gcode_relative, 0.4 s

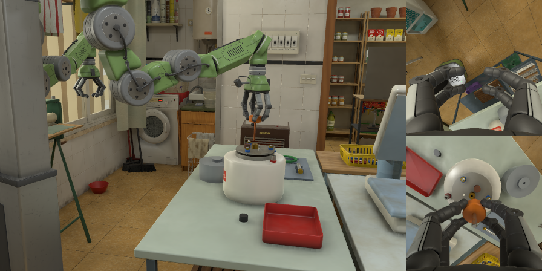R 551 -429 290, 0 0 -100, 50 87 0, 21, tips 19 -18 145, 18 19 145, -18 18 146, -18 -18 146. L 526 387 304, 0 0 -100, 95 -31 0, 30, tips 18 23 131, 18 -23 131, -18 -23 131, -18 23 131. Base. Camera -651 -947 503, 83 51 -21, 52 -85 1

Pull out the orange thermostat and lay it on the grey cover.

T1 G91 G1 X42.6 Y64.8 Z5.5 A-0.1 B0.0 C8.1 S6.2
T1 M100 (thumb) 0.0 1.9 -1.5
T1 M100 (index) 0.0 -4.0 -3.5
T1 M100 (middle) 0.0 -3.5 -3.5
T1 M100 (ring) 0.0 2.9 -4.0
T2 G91 G1 X-0.2 Y0.0 Z0.1 A0.0 B0.0 C0.0 S29.2
